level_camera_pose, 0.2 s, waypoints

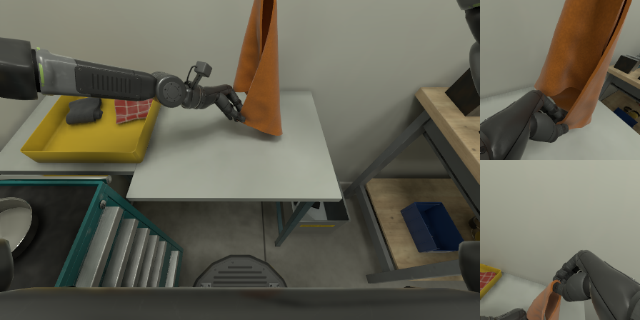R 54 110 483, -41 90 16, 9 -14 99, 0, tips 15 40 125, 21 54 126, 4 51 126, -12 47 122, -27 49 110. L 6 420 437, 67 70 -22, -28 -3 -96, 0, tips 16 -37 126, 22 -51 126, 4 -52 126, -13 -47 122, -28 -49 109. Base. Head 0 55. Camera 527, 0 83 56, 100 0 0
R513528371459590516509486599000t500500500i500500500m500500500r500500500l500500500 L502605359567570478472497404000t500500500i500500500m500500500r500500500l500500500 B500500500 E500500

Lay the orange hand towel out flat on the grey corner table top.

R516527372464591518514487598000t501510497i500491497m500495497 L498601361t500481493i499510496m500506497l500499500 B499500500
